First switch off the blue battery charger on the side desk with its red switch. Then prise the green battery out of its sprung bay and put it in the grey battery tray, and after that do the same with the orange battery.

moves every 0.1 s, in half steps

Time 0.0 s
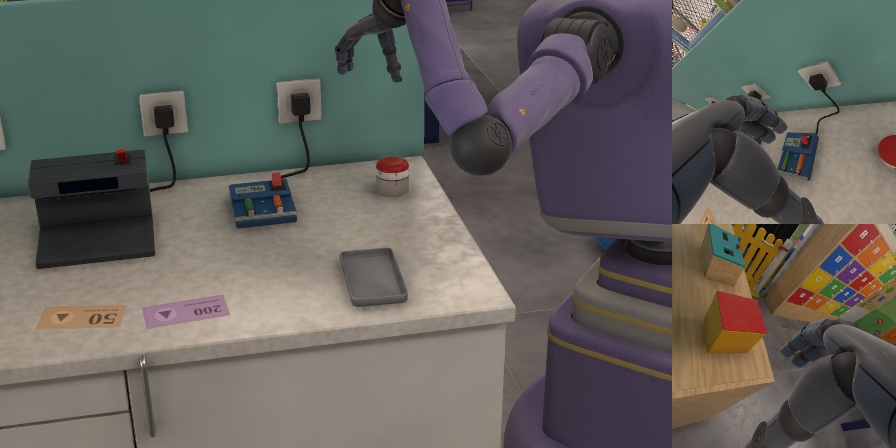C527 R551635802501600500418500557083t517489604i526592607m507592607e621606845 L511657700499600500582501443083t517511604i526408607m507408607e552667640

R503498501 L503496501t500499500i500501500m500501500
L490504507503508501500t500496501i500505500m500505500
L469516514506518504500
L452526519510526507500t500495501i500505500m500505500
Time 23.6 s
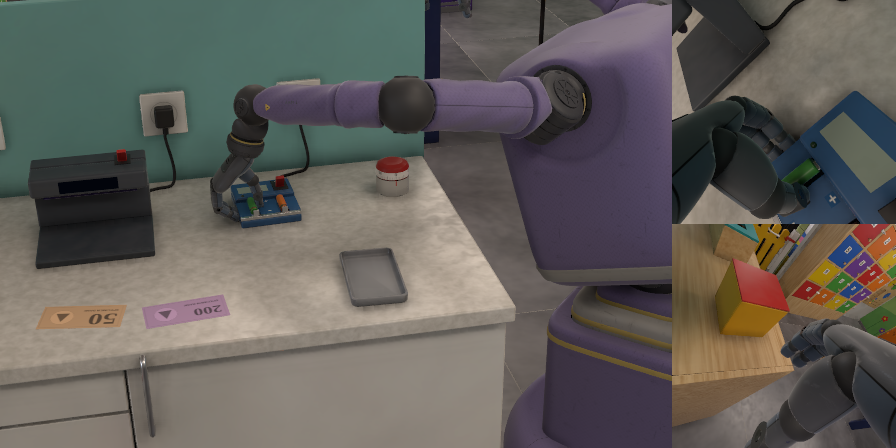C527 R551663802501600500418501557083t517489604i526592607m507592607e609637852 L452720702534594508592466520032t516487606i526439607m507439607e525660666

hold
hold
L504502498499500498500
L502502499501500493500
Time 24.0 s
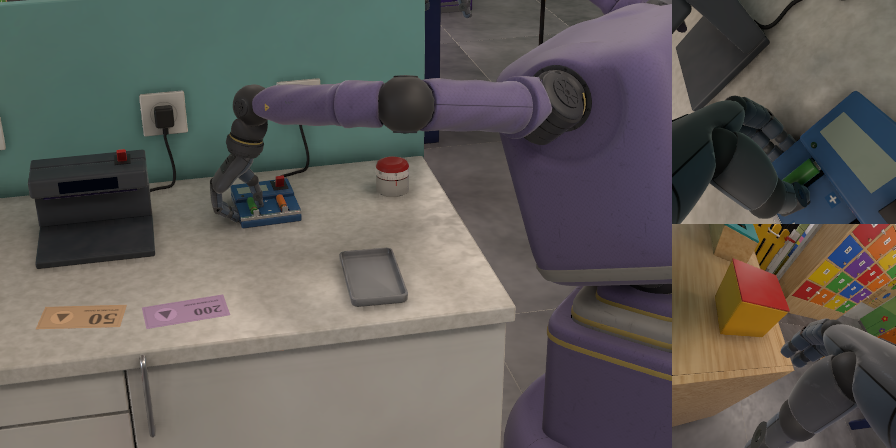C527 R551663802501600500418501557083t517489604i526592607m507592607e609637852 L452720702534594508591465520032t516487606i526439607m507439607e525660667

L502500499501500488500
L502500499502500486500
L500498500502500486500
L499498498502500486500
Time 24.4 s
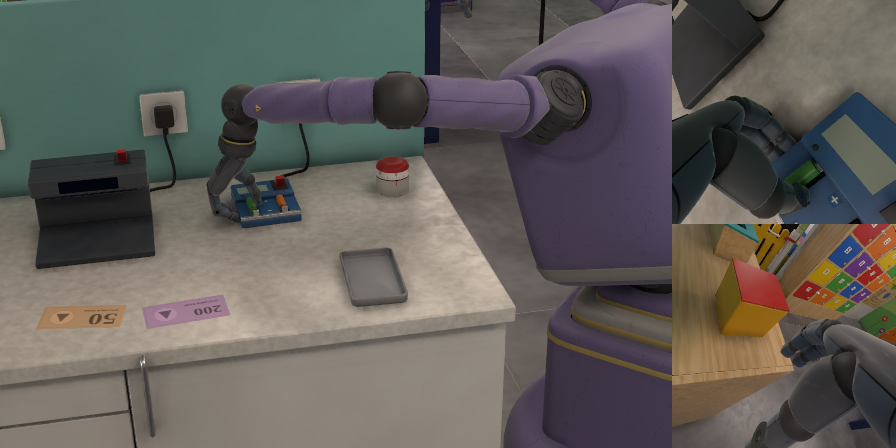C527 R551662802501600500418500557083t517489604i526592607m507592607e609637852 L452720702543590509588456520032t516487606i526440607m507440607e523660671

L502500499503502488500
hold
Lt502478495i500512496
hold
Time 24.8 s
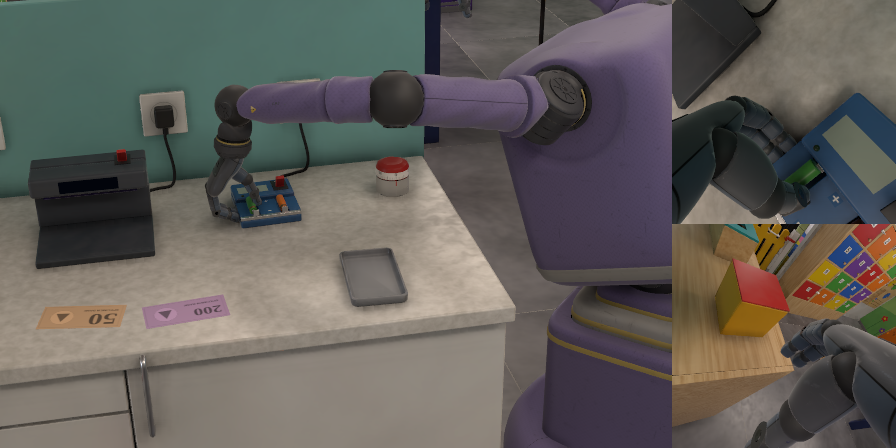C527 R551662802501600500418500557083t517489604i526592607m507592607e609636852 L452720702547588510586452518031t516487606i526440607m507440607e522660673

L503496501500500500500
hold
hold
hold
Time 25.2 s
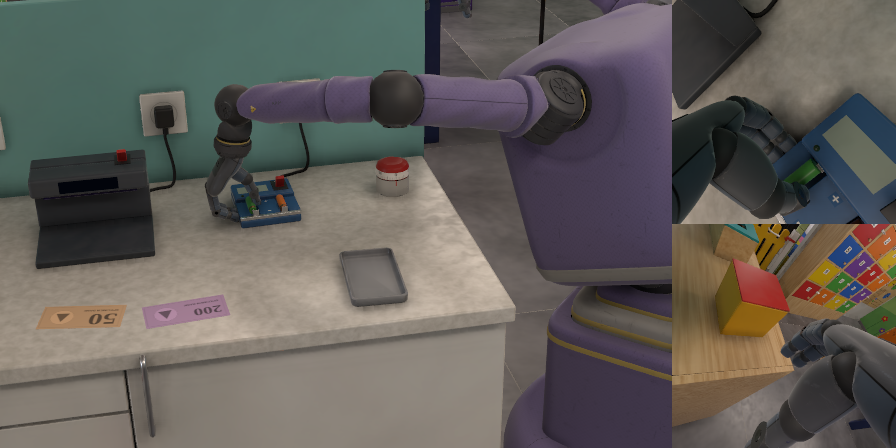C527 R551663802501600500418501557083t517489604i526592607m507592607e609637852 L452720702547588510586452518031t516486606i526440607m507440607e522660673

hold
L504500498
L505502498499500498500
hold
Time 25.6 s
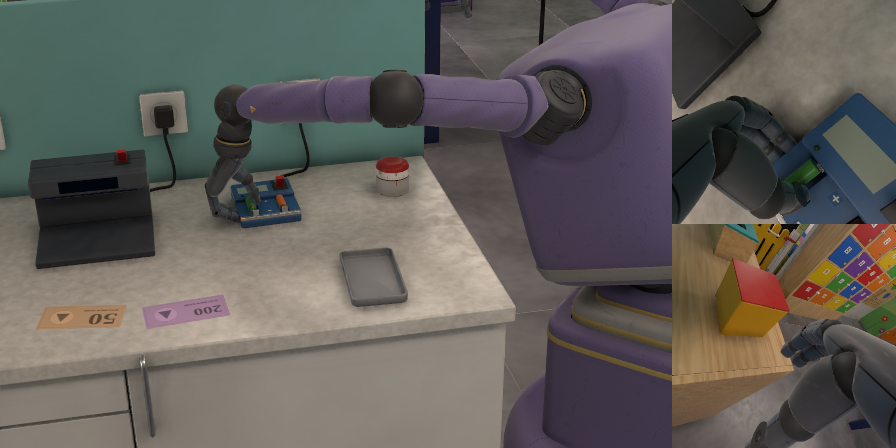C527 R551662802501600500418500557083t517489604i526592607m507592607e609636852 L452720702547588510586452518031t516486606i526440607m507440607e521660673

hold
hold
L503496501500500500500
hold
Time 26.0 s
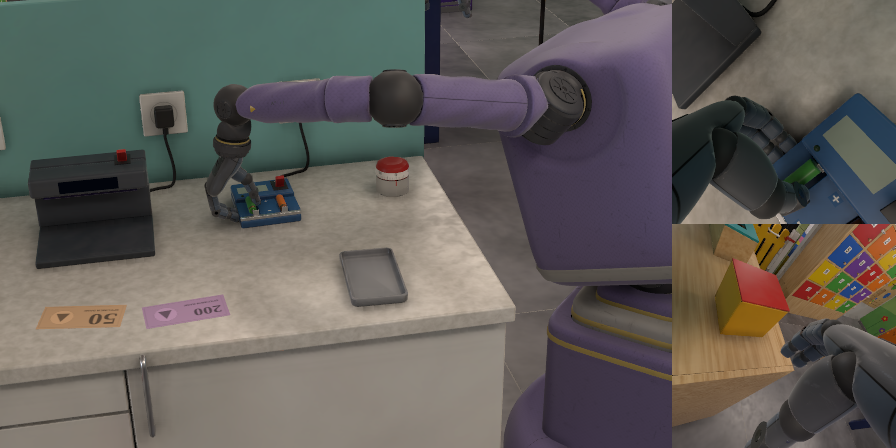C527 R551663802501600500418501557083t517489604i526592607m507592607e609637852 L452719702547588510586452519031t516486606i526440607m507440607e521660673

hold
L504498500
L503496501
hold
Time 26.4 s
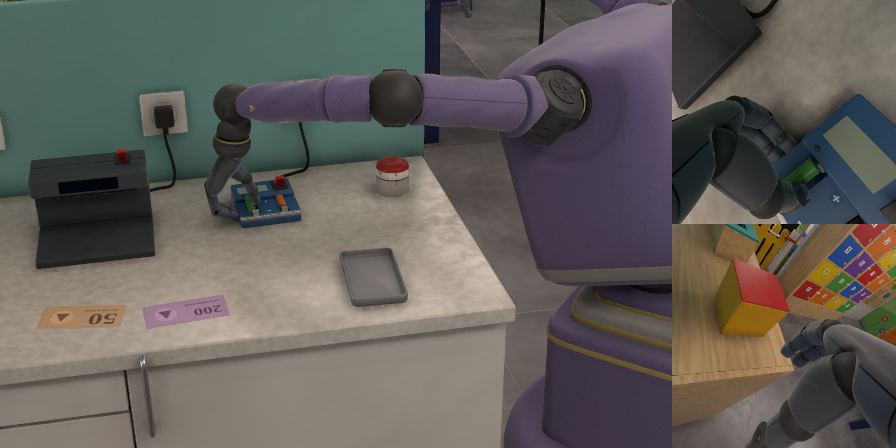C527 R551662802501600500418501557083t517489604i526592607m507592607e609637852 L452719702547588510586452519030t516485605i526440607m507440607e521660674

Lt502480496
Li500512495
L504500500
Lt501491499i500506498m500503499
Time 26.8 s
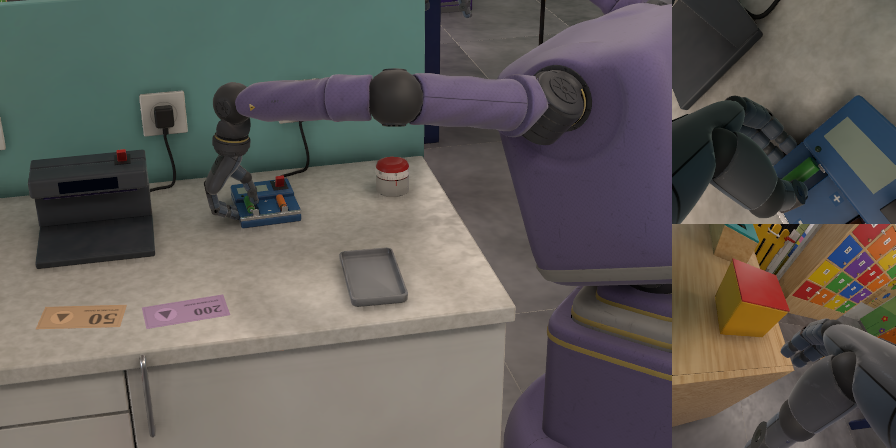C527 R551662802501600500418500557083t517489604i526592607m507592607e609636852 L452719702547588510586452519027t516483605i526441606m507441606e521660674

Lt500501500i500499500m500499500
Lt500503500i500497500m500497500
Lt500505500i500495500m500495500
hold
